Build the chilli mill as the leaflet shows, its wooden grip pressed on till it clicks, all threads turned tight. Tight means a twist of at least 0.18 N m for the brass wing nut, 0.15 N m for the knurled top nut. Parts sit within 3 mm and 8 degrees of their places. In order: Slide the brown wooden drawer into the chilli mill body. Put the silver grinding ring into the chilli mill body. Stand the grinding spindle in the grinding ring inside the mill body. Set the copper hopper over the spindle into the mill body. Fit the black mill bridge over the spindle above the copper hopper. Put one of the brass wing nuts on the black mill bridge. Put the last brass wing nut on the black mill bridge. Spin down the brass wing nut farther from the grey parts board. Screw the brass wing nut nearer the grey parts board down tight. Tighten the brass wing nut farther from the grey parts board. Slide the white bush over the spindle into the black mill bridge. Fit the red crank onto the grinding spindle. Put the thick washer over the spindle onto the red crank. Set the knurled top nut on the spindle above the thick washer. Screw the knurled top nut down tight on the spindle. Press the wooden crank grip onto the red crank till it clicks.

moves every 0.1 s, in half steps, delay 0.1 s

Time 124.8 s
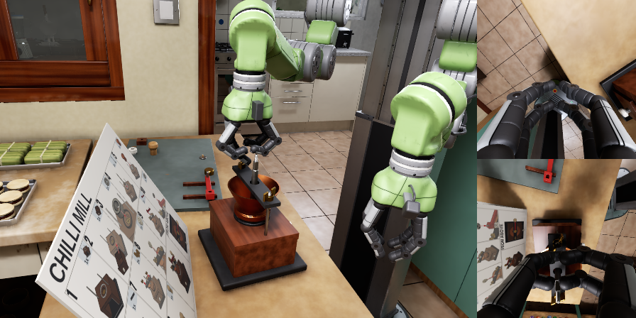C524 R503572407500600500593500537000t500508642i518511609m482511609r482489608e537531473 L567592368500600500406500533004t518510647i518490647m482490647r482510647e609554428

R480500532t499494503
R490500538t500499501
R505500538t501496501
R517498533t501501499
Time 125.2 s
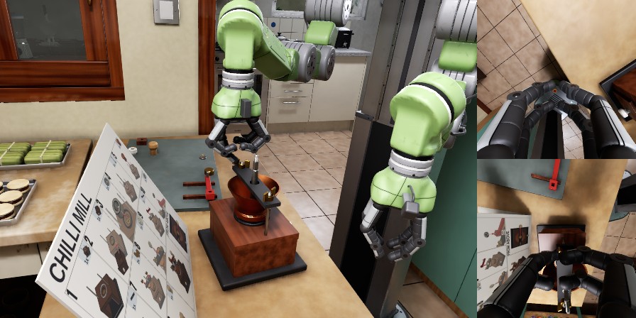C524 R499572411500600500593500537000t499501646i518511609m482511609r482489608e536532476 L566592368500600500406500534004t518510647i518490647m482490647r482510647e609554428

R529498523t501498500
R535500511t501500499
R535500497t501501499
R530500484t501501499
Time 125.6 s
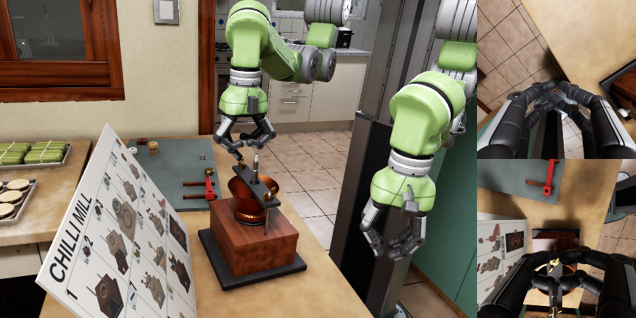C524 R505573416499600499593501537000t500496647i518511609m482511609r482489608e541534480 L566592368500600500406500534004t518510647i518490647m482490647r482510647e609554428

R521500475t501501500
R511498470t500502499
R495496469t499502499
R487498469t498502499
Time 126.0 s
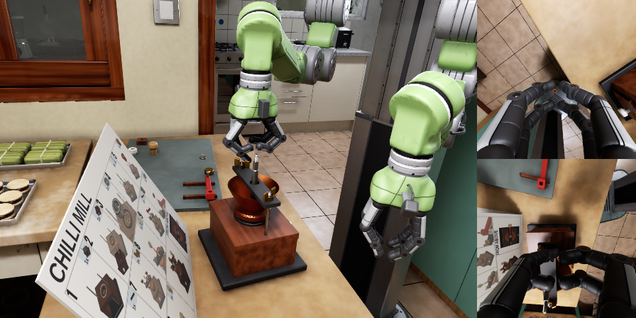C524 R508573411500600500593500537000t503499646i518511609m482511609r482489608e540533476 L566592369500600500406500534004t518510647i518490647m482490647r482510647e609554428

R475500479500500500500t498502499
R467502490t498500500
R465502507
R471500519t498495503
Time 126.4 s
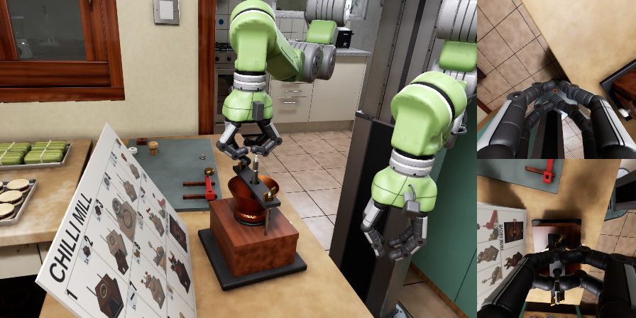C524 R504572407500600501593500537000t501507642i518511609m482511609r482489608e538531472 L567592368500600500406500533004t518510647i518490647m482490647r482510647e609554428

R480502522t499493504
hold
R496500507t500498501
Rt500497501
